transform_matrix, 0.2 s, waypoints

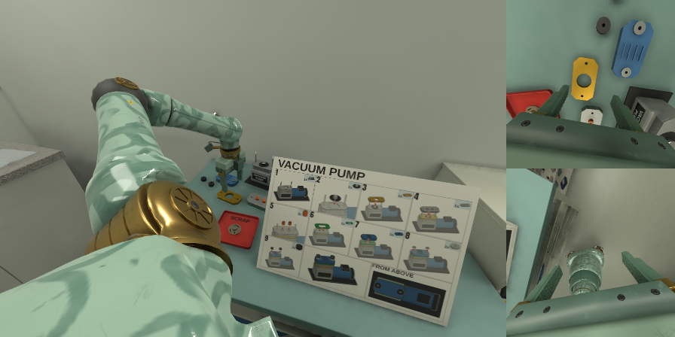R 448 -157 1022, 0 0 -100, 0 -100 0, 110. L 267 637 917, 0 1 -100, 84 54 1, 78. Base. Head 67 33. Camera 116 82 1354, 33 77 -55, 92 -39 0
right matrix: 1.000 0.000 -0.004 0.448 0.000 -1.000 -0.001 -0.157 -0.004 0.001 -1.000 1.022; gripper: 0.110
left matrix: -0.537 0.844 0.000 0.267 0.844 0.537 0.012 0.637 0.010 0.006 -1.000 0.917; gripper: 0.078
base: 0.000 0.000 0.000
head: 1.169 0.580

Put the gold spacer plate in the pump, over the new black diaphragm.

right matrix: 1.000 0.000 -0.003 0.448 0.000 -1.000 -0.002 -0.157 -0.003 0.002 -1.000 1.022
left matrix: -0.600 0.800 -0.002 0.253 0.800 0.600 0.011 0.632 0.010 0.005 -1.000 0.890
